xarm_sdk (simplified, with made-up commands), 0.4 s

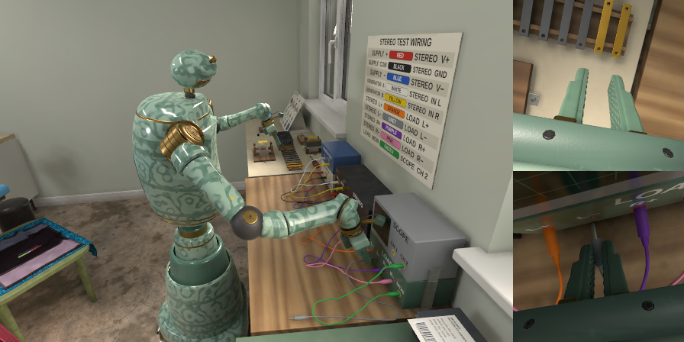R 619 -366 45, 40 0 -92, -1 -100 0, 10. L 444 505 160, 39 1 -92, 1 -100 -1, 23. Base. Camera 272 -1104 707, 2 91 -41, 100 -5 -7
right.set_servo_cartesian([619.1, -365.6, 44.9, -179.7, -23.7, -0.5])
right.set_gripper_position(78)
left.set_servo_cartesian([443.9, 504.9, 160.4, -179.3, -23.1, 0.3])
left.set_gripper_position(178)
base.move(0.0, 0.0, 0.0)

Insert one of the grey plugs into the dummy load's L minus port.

right.set_servo_cartesian([644.4, -366.2, 45.2, -179.9, -23.7, -0.5])
right.set_gripper_position(0)
left.set_servo_cartesian([443.8, 505.0, 160.4, -179.3, -23.1, 0.3])
base.move(-0.2, 0.0, -0.1)
